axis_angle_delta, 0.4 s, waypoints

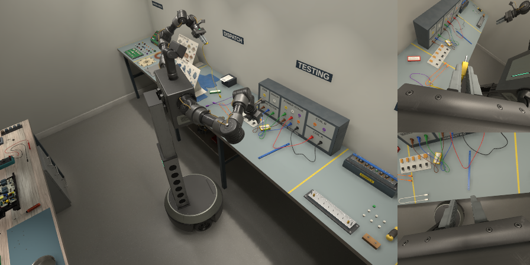R 435 -396 410, 38 20 -91, 34 -94 -6, 30. L 422 380 631, 23 -75 -62, -85 -46 24, 11. Base. Camera -221 -1529 1499, 18 73 -66, 93 -34 -12

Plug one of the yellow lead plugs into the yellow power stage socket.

right position: 0.0 0.0 0.0; rotation: -0.94 -0.35 0.02 0.1
left position: 0.0 0.0 0.0; gripper: 0.0
base: 0.0 0.0 0.0
